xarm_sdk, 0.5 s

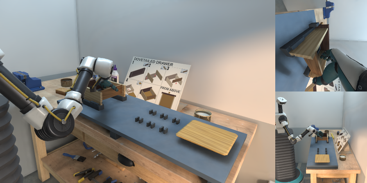R 563 -304 147, 70 -21 -69, 29 96 0, 76, tips 15 2 124, 21 90 125, 4 95 125, -12 95 122, -28 96 107. Base. Camera -281 -792 462, 88 34 -32, 38 -93 4
arm.set_servo_cartesian([562.6, -304.2, 146.8, 179.8, 46.7, 162.9])
arm.set_gripper_position(672)
arm.move_thumb(15.5, 1.7, 124.4)
arm.move_index(21.0, 90.2, 125.3)
arm.move_middle(4.1, 95.0, 124.9)
arm.move_ring(-12.5, 95.2, 121.8)
arm.move_little(-28.0, 95.6, 106.5)
base.move(0.0, 0.0, 0.0)

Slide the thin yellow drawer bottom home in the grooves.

arm.set_servo_cartesian([546.2, -329.5, 197.5, 174.8, 31.9, 149.6])
arm.set_gripper_position(307)
arm.move_thumb(15.4, 22.8, 124.5)
arm.move_index(21.0, 68.0, 125.4)
arm.move_middle(4.1, 71.2, 125.1)
arm.move_ring(-12.5, 72.5, 121.8)
arm.move_little(-27.3, 70.1, 109.6)
